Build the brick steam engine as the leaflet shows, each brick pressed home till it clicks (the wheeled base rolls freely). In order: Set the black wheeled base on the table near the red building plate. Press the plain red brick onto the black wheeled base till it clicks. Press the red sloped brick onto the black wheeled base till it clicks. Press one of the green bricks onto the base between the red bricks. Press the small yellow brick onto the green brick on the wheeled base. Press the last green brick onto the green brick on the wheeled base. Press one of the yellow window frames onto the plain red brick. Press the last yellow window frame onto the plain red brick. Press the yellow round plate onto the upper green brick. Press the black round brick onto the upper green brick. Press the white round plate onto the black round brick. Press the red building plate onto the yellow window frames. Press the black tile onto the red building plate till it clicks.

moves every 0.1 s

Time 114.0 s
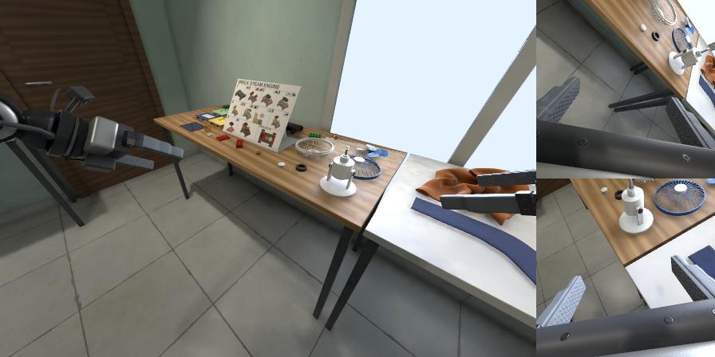C535 R580546308465562570589499545110e626526204 L443548337556561557583458464110e379560261

hold
R501500501
R504498504500501500500
R508496508500503501500
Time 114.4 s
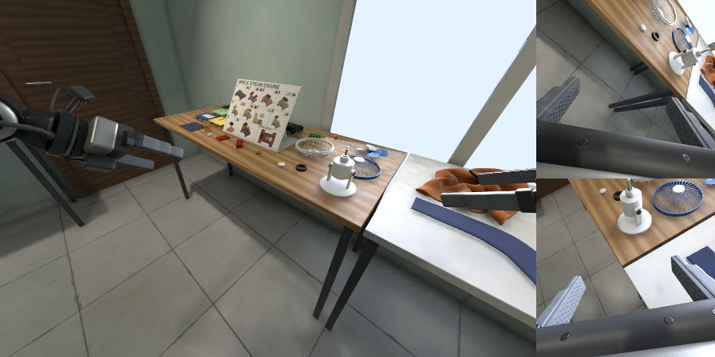C535 R581546309466562571590499544110e626526205 L443548337556561557583458464110e379560261

R514494514500506502500e504509512
R519491520500508502500e505513519
R523488525499509502500e506512525
R526487528498511502500e505510530
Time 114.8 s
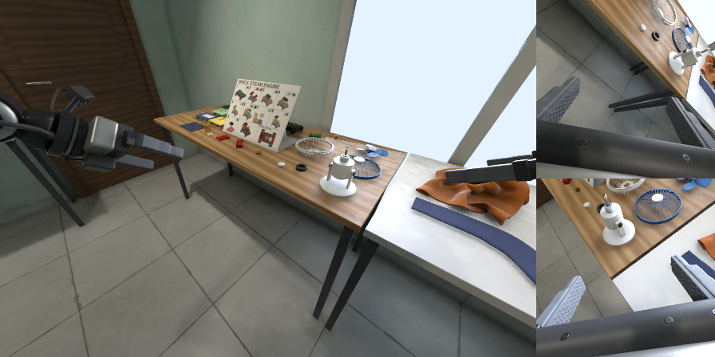C535 R589541318473562574594503533110e628530212 L443548337556561557583458464110e379560261

R528484531498513502500e503507534
R528481532497515501500e502503538 Le499499499
R528478533497516500500e498497540
R528472532497518499500e496490541
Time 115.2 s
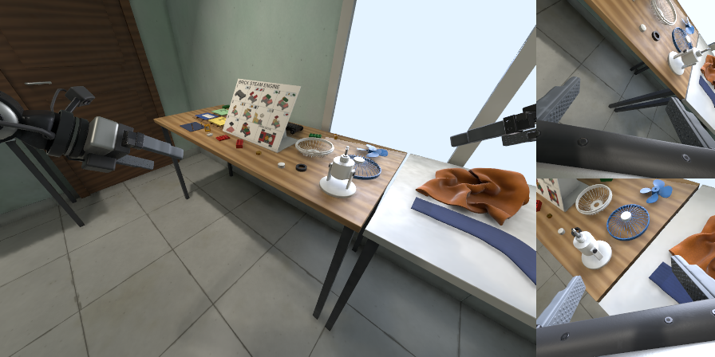C535 R602533332488565575599505511110e629532228 L443548337556561557583458464110e379560261

R526470529497519499500e494485538
R523467524498519499500e491478536
R521464519498519498500e489475532
R519463514499519497500e488475527
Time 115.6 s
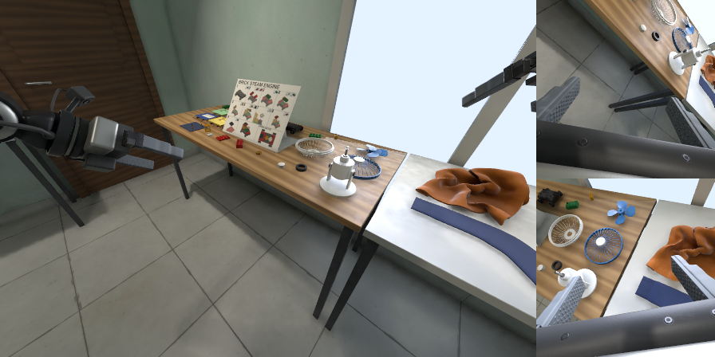C535 R612518342511568573598503482110e625523244 L443548337556561557583458464110e379560261

R516464508500518497500e488475521
R513468504501516497500e489477515
R510473501501513498500e490480511
R507480500501509499500
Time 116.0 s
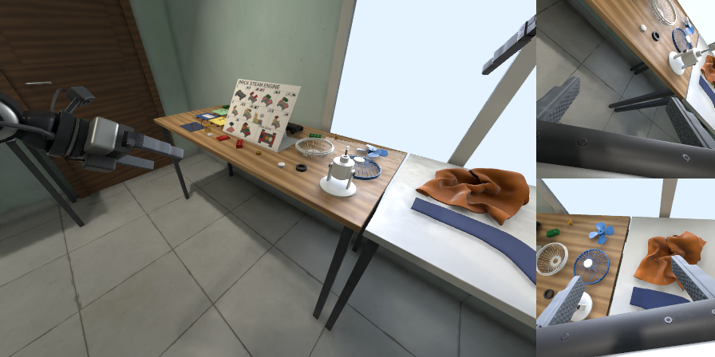C535 R617505344529566569592501461110e621513251 L443548337556561557583458464110e379560261

R504488500501505499500
hold
R500500500
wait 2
R500500500 B502500503
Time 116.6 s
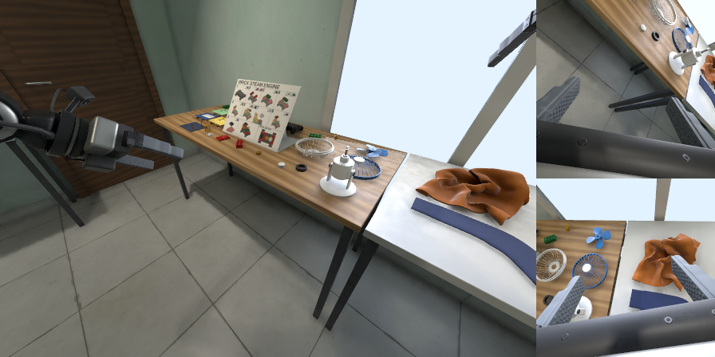C535 R617503344531566569591500459110e619511252 L443548337556561557583458464110e379560261

B508500513
R500500501500501500500 B516500528
R499501502 L499501501 B524501542
R498501502500500500500 B532502554
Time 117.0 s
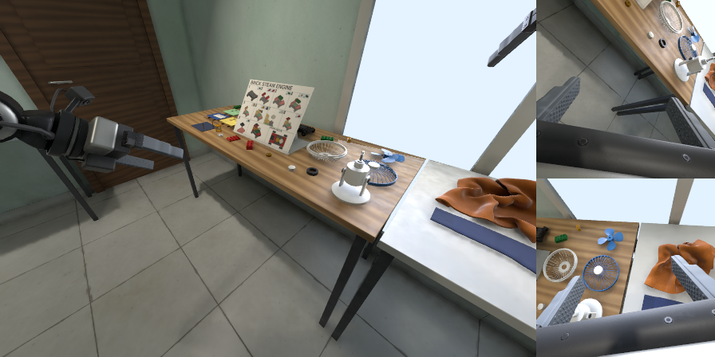C535 R617503344532566569591500458110e619511253 L443548337556561557583458464110e379560261

L499501500 B537502563
B540502570
B542503573
R499499501 L499499500 B542503572
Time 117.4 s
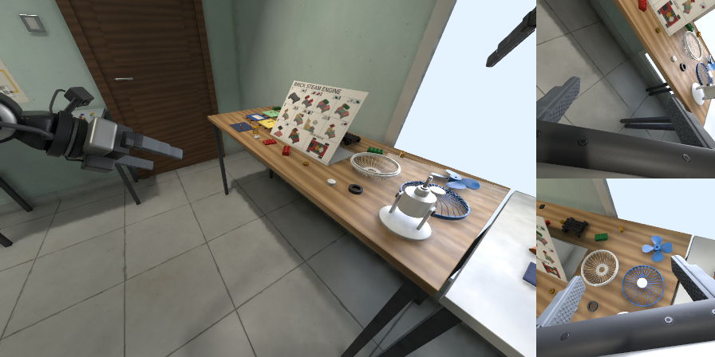C535 R617503344531566569591500458110e619511253 L443548337556561557583458464110e378560260

R499500501 B540503569
B536502563
B531502554
R501499499 L501500500 B524501542
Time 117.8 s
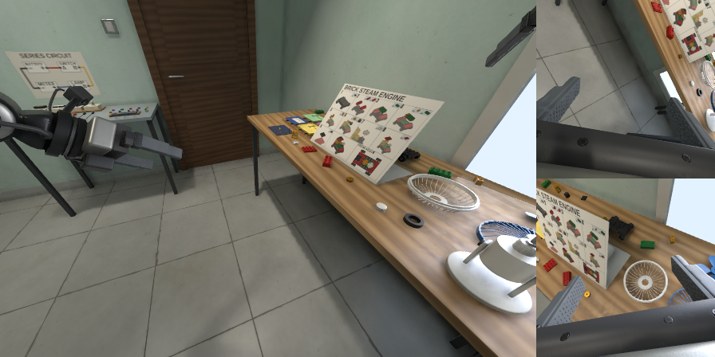C535 R617503344531566569591500458110e619511253 L443548337556561557583457464110e379560260

R501499498 B516501528
B508500513
R502499498 L501500499 B505500502
B511500497
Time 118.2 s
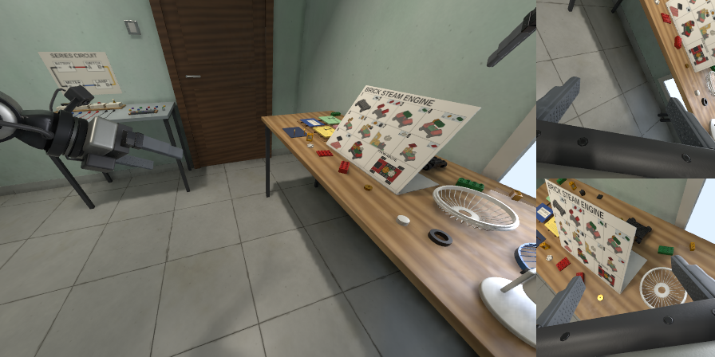C535 R617503344531566569591500458110e619511253 L443548337556561557583458464110e379560261

L501500501 B522500494
R499502502 B534499492
B544499490
B552500488
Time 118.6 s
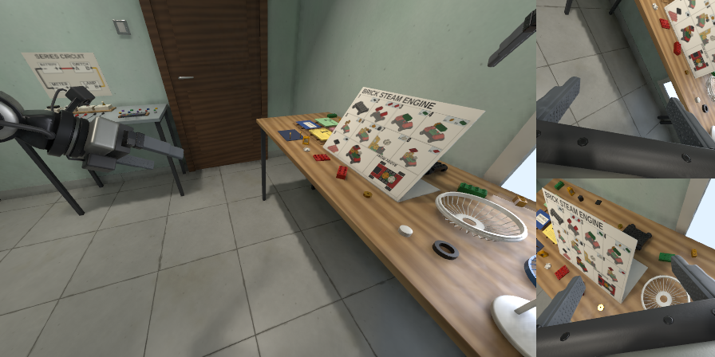C534 R617503343531565569591500458110e619512253 L443548337556561557583458464110e379560261

B558500487
B563499486
B566499485
B567499484
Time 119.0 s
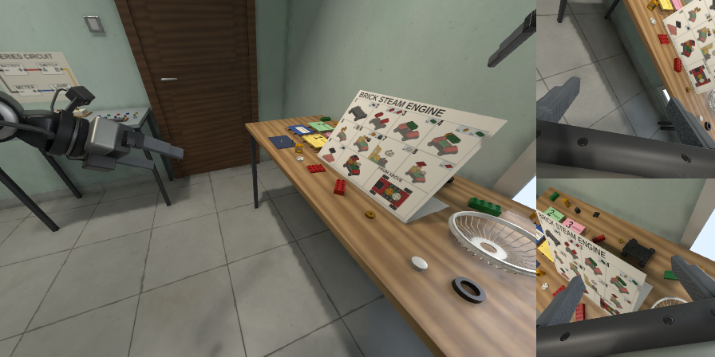C535 R617503343531566569591500458110e619512252 L443548337556561557583458464110e379560261

B566499484
B564499485
B560499486
B553499487
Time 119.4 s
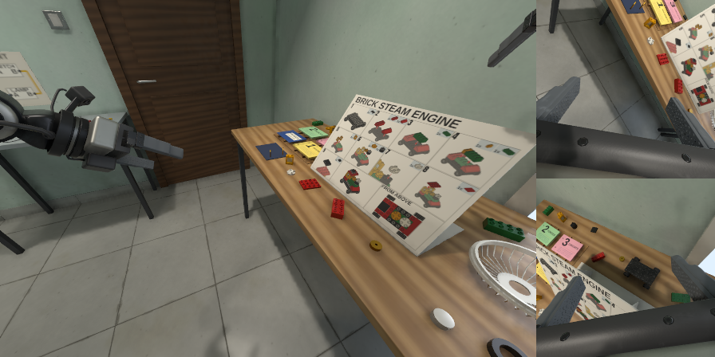C535 R617503344531566569591500458110e620512252 L443548337556561557583458464110e379560261

B545499489
B537500491
B528500494
B517500496
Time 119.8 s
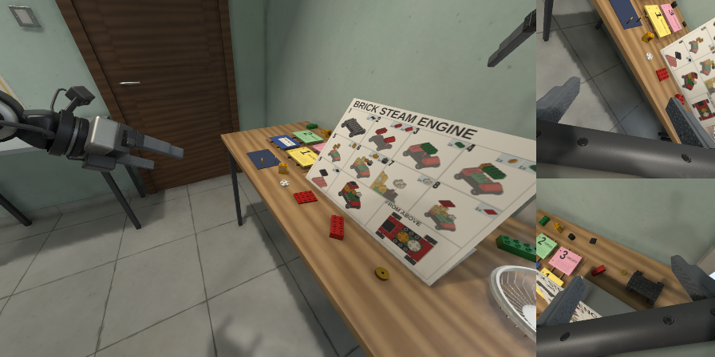C535 R617503344531566569591500458110e619511252 L443548337556561557583457464110e379560260

hold
hold
hold
hold
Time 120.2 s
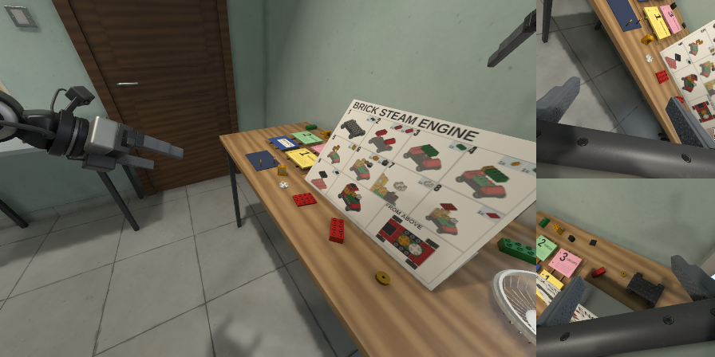C535 R617503344531566569591500458110e619512252 L443548337556561557583458464110e379560261

hold
hold
R503506505500497500478 L508502499500500501460
R507514511499494500500 L517504498500500502460
R511523516498492501500 L526505498501499503460
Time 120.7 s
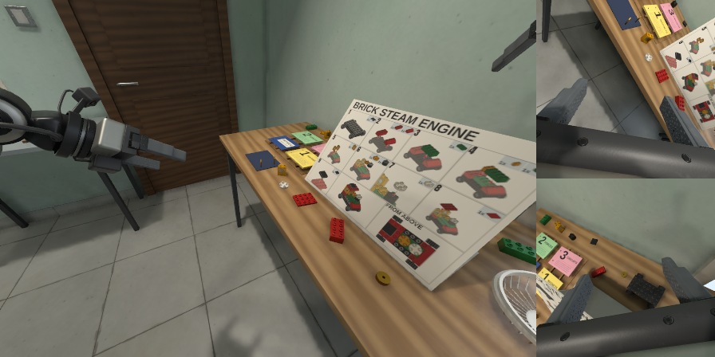C535 R619506346528566570593500462088e620513252 L447549336555562557584459464078e379559262

R512528519498489501500 L532507498501499504478
R513536520498487501500 L539509497501499505500
R514543519498485500500 L544510496501499505500
R513547516498485500500 L547511495500499505500
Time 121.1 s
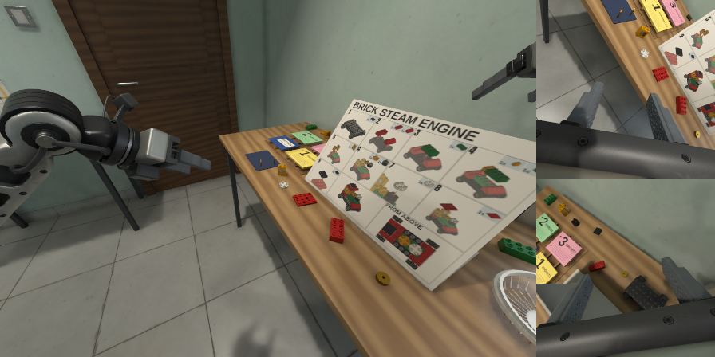C535 R624521354514569571598500480088e622520253 L463553335549564559587465465056e386561274

R511549513498485500500 L548511495500499506500
R508551508498484500500 L549511496501499506500
R505553503498484500500 L549512496501499506500
R503553499498484500500 L548513495501500506500
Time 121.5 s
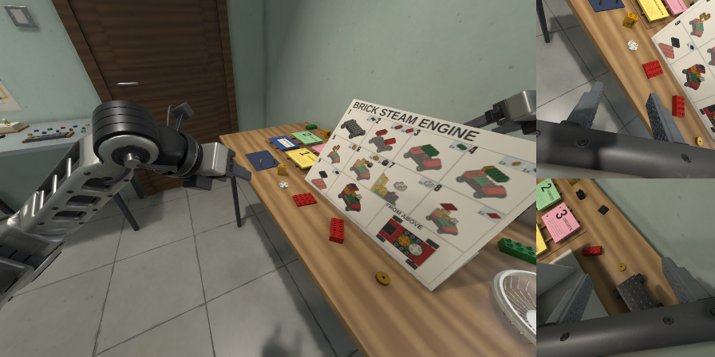C535 R628543358498571570600500504088e623528251 L484558333542568560590474466056e404564292

R501553496497484500500 L547513495500500506500
R499552493497485500500 L548513495500499505500e546496524
R498550492498485499500 L548513496501499505500e543489521
R497545493498486499500 L548514496501500506500e539479520
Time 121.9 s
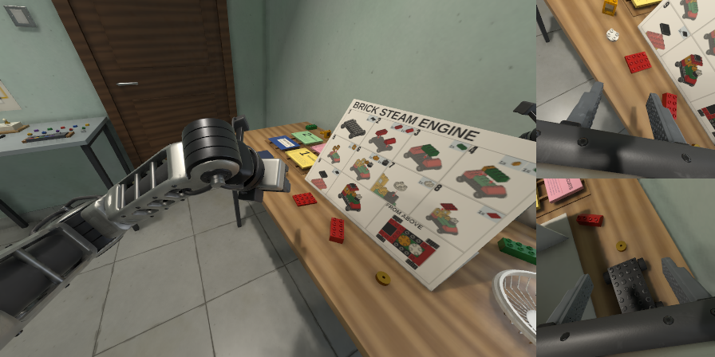C535 R628566356482574565596500527088e624535249 L505563331536571561593482467056e424562302

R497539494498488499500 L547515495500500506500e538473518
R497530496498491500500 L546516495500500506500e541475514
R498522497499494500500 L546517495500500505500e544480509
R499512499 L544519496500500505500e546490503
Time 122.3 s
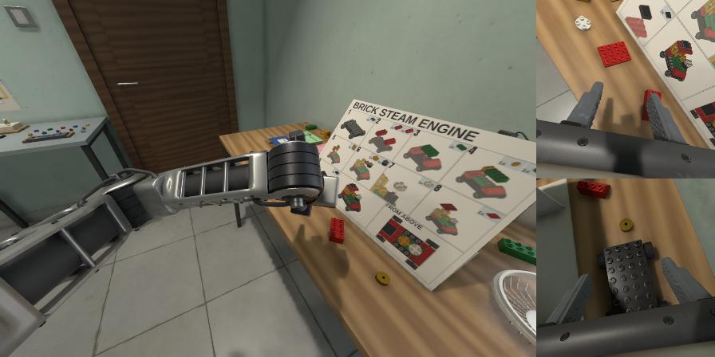C535 R627580354474575560592500540088e624540250 L526570329529573562594491467056e442552309

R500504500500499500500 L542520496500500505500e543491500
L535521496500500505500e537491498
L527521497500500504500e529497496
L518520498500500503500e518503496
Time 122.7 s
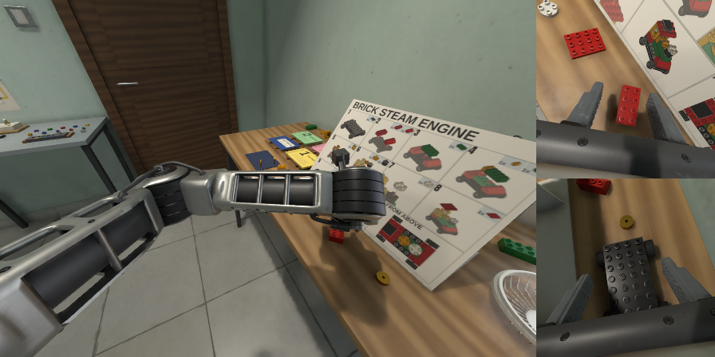C535 R627581354473575560591500541088e624540251 L541579328522575562595498468056e459549308

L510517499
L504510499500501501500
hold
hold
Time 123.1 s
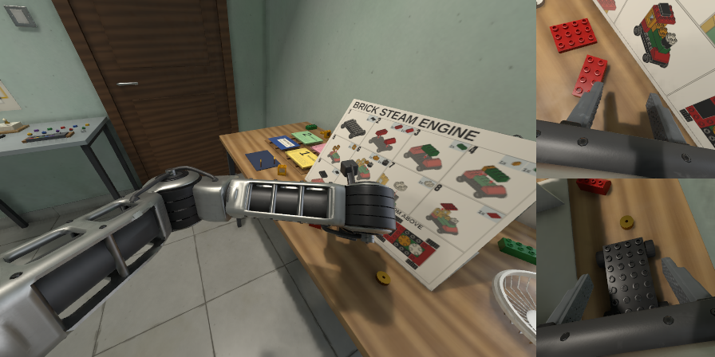C535 R627581354473575560591500541088e624540251 L544584328521575562595500467056e462550307

hold
R500507500 L495495505
R500514499 L491490510500501500500
R500518499 L486487515500503500500
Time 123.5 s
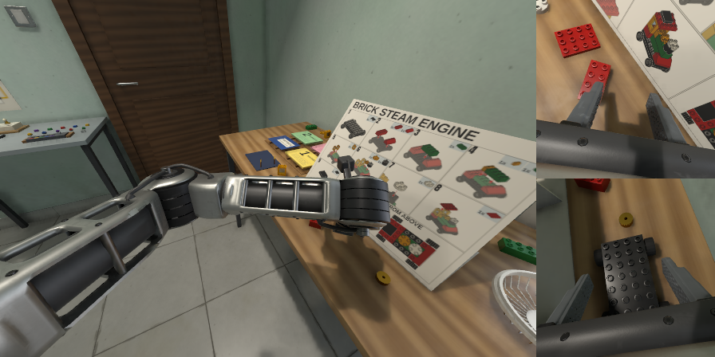C535 R627584354473575560591500541088e624541251 L542582330522575562594500467056e459549308

R500518500 L483489518500504500500
R500514500 L482501520500504500500
R500510500e500498501 L484515517500504500500
R500505500e500498501 L490524510500503500500
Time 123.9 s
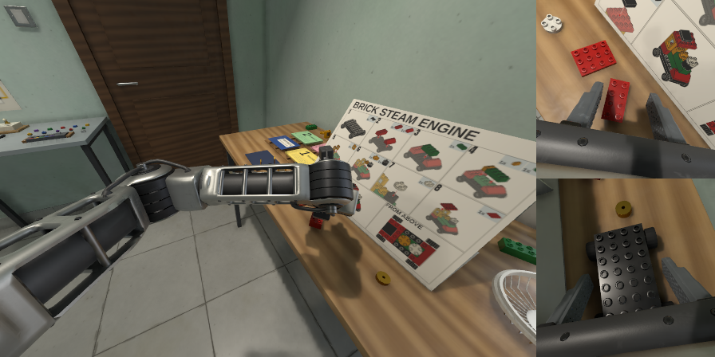C535 R627590353473575560591500541088e623542251 L535582337525575561592500461056e449549309

R500501500500500500464 L496525504
L500521501
L500515500
L500508500
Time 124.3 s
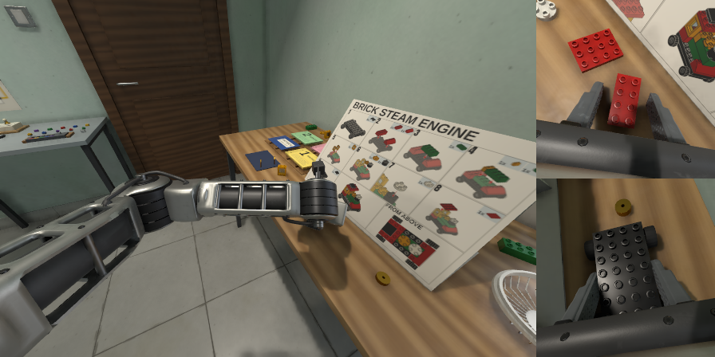C535 R627590353473575560591500541063e623542251 L534591338526575560592500460056e447553308

R500498500 L500502499500500500464
R500490500 L500500500
R500479500
R499469500500499500500
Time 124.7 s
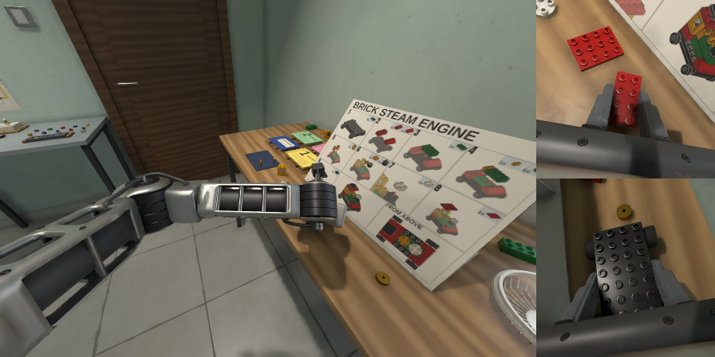C535 R627586353473575560591500541063e624541251 L534592338526575560592500460030e447554308

R499462500500498500500 L500498499
R499455500500498500500 L500491499500501500500
R498449501500498500500 L499482500
R495447501 L491474500500502500500
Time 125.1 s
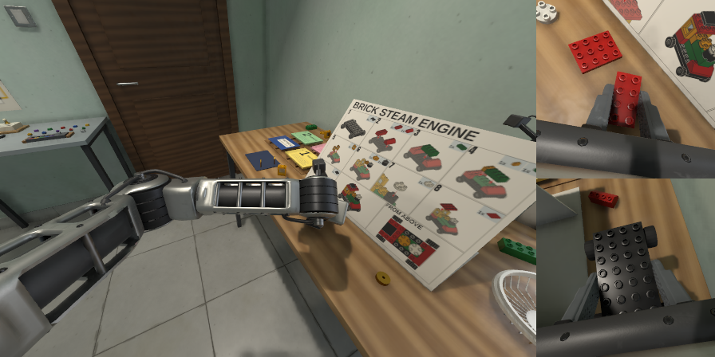C535 R626567353471575559590500543063e623535252 L534588338527575560591500459030e447552309

R494447501500498500500 L482471500500503500500
R493447501500498500500 L468477499500504500500
R492448501500498500500 L457485498500505500500
R489448501500498500500 L453493499500504500500
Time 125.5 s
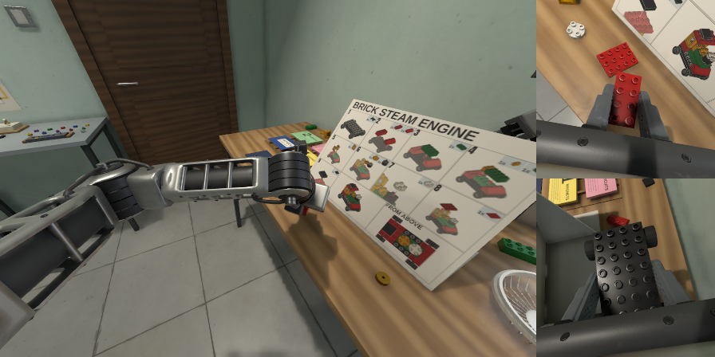C535 R623544354470575558589500546063e621527257 L521578338530575559589500454030e433548309

R487448501500498500500 L457499499499504500500
R485449501500498500500 L465502499499503500500
R482450500 L473502498500503500500
R478452499500498499500 L485501499
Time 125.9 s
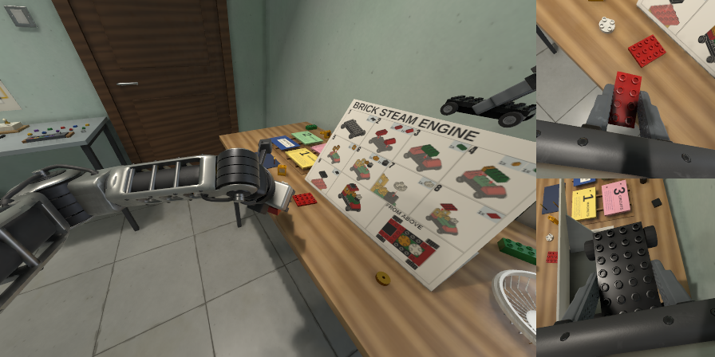C535 R617522354468576557588500548063e615517263 L505578337533575557586500449030e415548304

R474454498e484472508
R469458497500498500500 Le500496501
R465462495
R460469493500498500500
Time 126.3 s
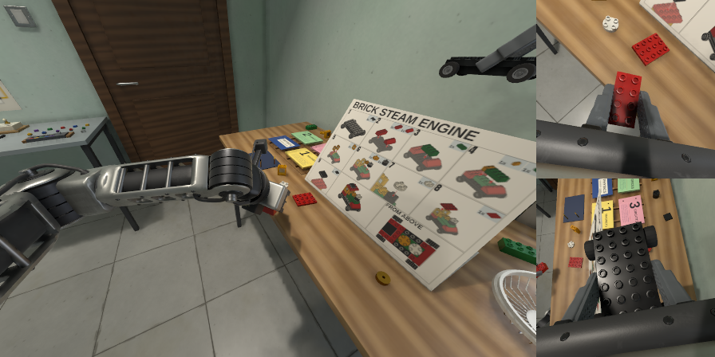C535 R604503352467576556586500551063e609506266 L504578337534575557586500449030e414547303

R455475491501498500500
R452485488500498500500
R451494485500498501500
R451505483500497501500
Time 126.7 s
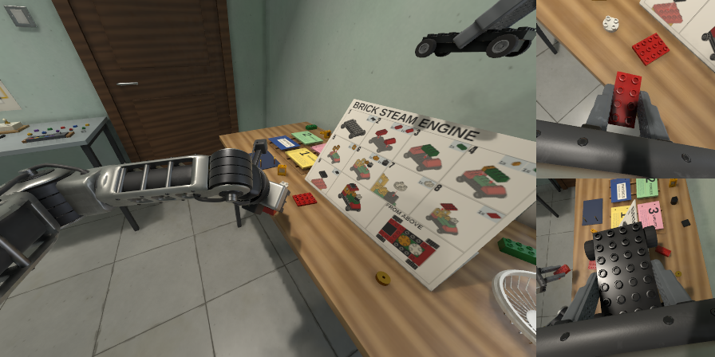C535 R583496347466576556585500553063e609504265 L504578337534575557586500449030e414547303

R453513481
R456521481500498500500
R459527481500497500500
R463533482
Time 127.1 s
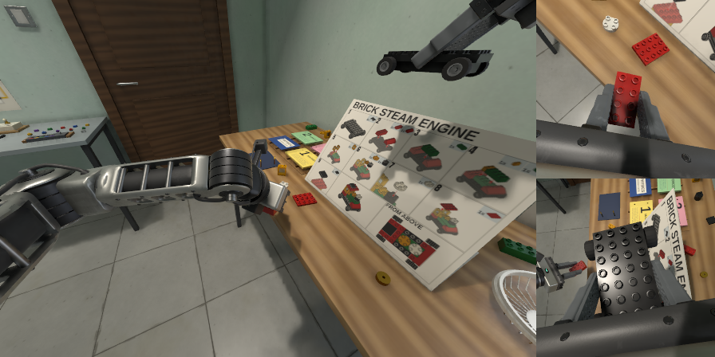C535 R564505339464575555583499556063e613509262 L504578337534575557586500449030e414547303

R467537483499498501500e510512492
R471541484499498501500
R474544485500497500500
R477546487
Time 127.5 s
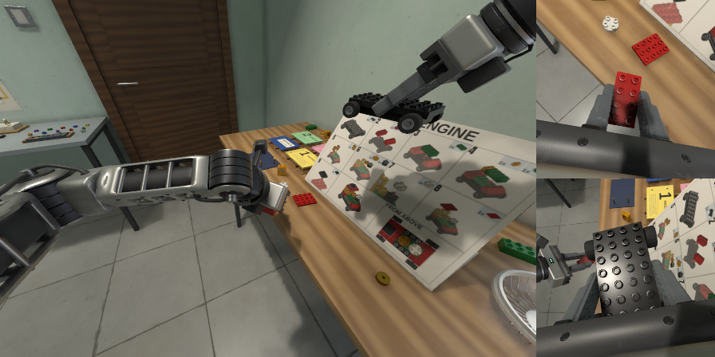C535 R550522332462575554581500558063e617515259 L504578337534575557586500449030e414547303

R480547488500498500500
R483549489499498500500
R486550490500498500500
R488551492500498500500
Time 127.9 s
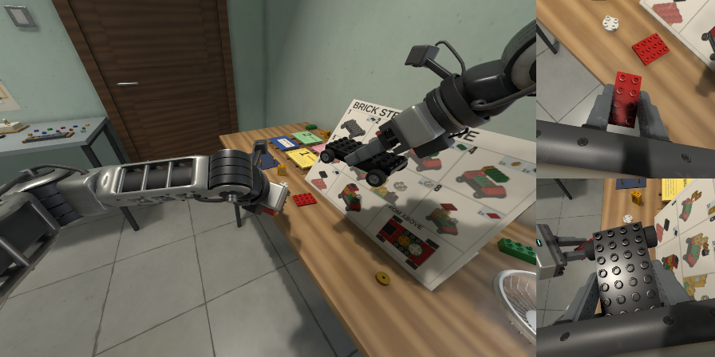C535 R543544328461576553580499560063e620523258 L504578337534575557586500449030e414547303

R490551493500498501500e504516496
R492551494500498501500e502514497
R494551495500498500500
R496551496500498500500
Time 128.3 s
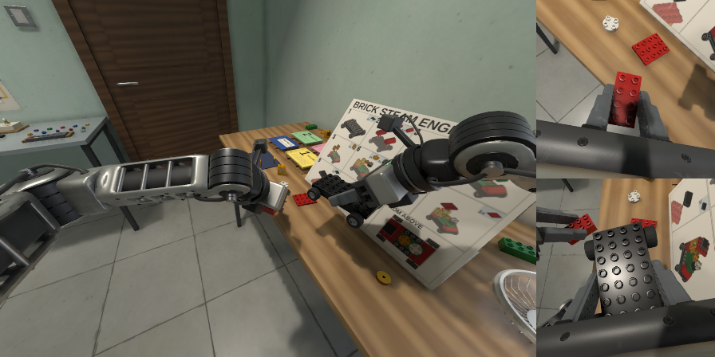C535 R539566325459575551578500562063e621530257 L504578337534575557586500449030e414547303

R497549497500498500500
R498543498
R499535499500499500500
R500527500500499500500
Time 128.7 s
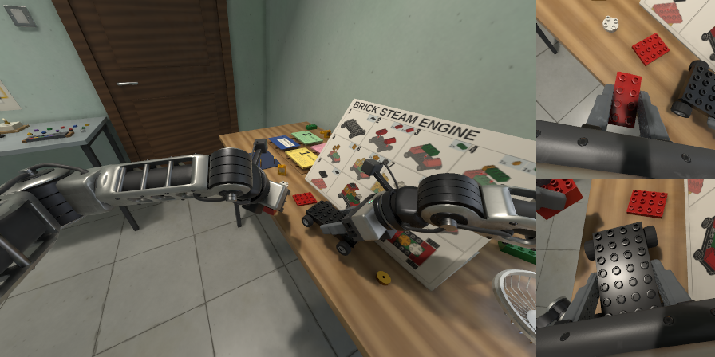C535 R538585324458575550577500564063e621538257 L504578337534575557586500449030e414547303

R500520500
R500510500
hold
hold
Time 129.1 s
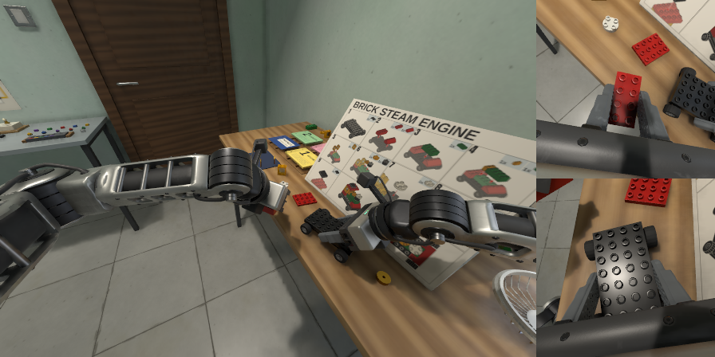C535 R538590324457575550576500565063e621540257 L504578337534575557586500449030e414547303

hold
hold
R500500500500500500510
hold
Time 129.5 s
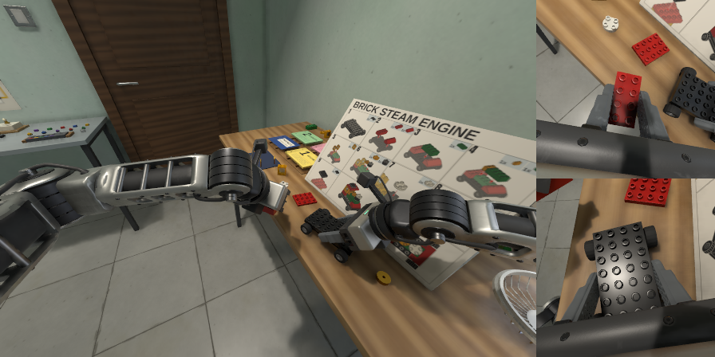C535 R538590324457575550576500565074e621540257 L504578337534575557586500449030e414547303

hold
hold
R500498500
R500490500
R500480501
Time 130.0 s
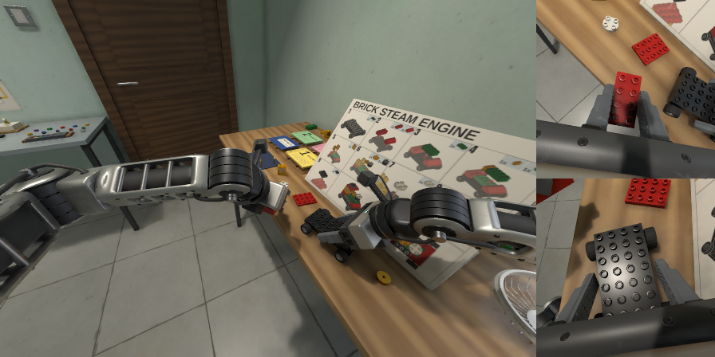C535 R538588324457575550576500565073e621540257 L504578337534575557586500449030e414547303

R500471505500501499500e499484504
R501466511500503499500
R501465525500505500500
R501466537499506500500 L501500500
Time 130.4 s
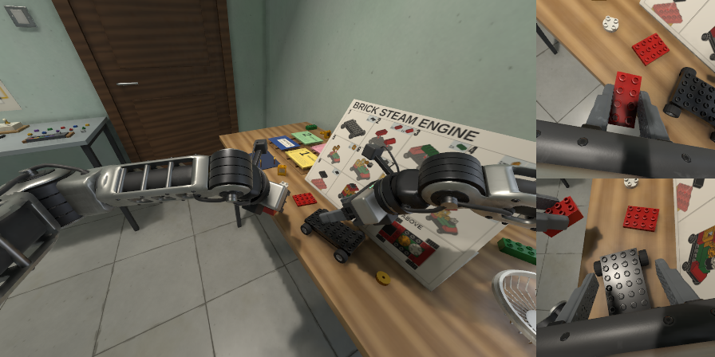C535 R538575330460575552579500561073e619534260 L504578337534575557586500449030e414547303

R501467543499507500500 L507500497500501500500
R501467545500507500500 L515499493500503500500
R501469546500507500500 L522498489500505500500
R501471546500507499500e476482525 L528497485500506500500
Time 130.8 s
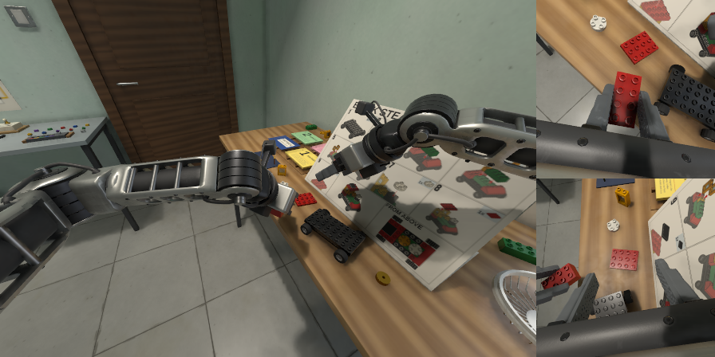C535 R539561349465576555585500553073e611528272 L510578334536575555584500445030e419547305

R501473544500507499500e475485524 L535497482500507500500
R501475540500507500500e476487520 L540497479500509500500
R502481532500506500500 L543498478500509500500
R501485524501504500500 L544499478500509500500
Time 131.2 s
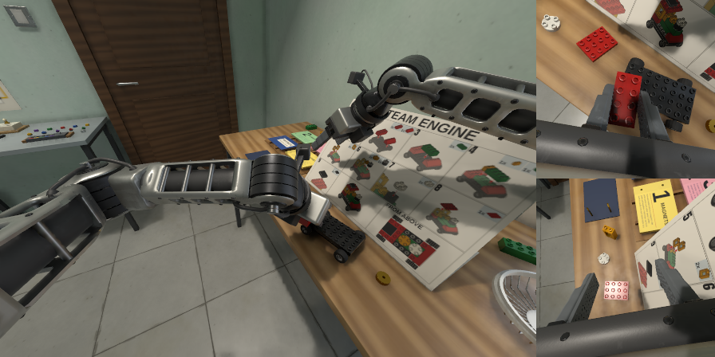C535 R539550366471577557589500545073e601522281 L526577326542576550577500436030e433547309

R501492514501502500500 L543499479500509499500
L539501480500509499500
R500500500 L533505482500507500500
L526507486500506500500
